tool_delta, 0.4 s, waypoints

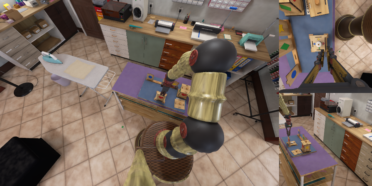R 235 833 431, 0 100 0, -36 0 -93, 8. Base. Head 0 62. Camera 1022, 0 89 46, 100 0 0

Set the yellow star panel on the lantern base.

R557376498500500500513 B500500500 E500499
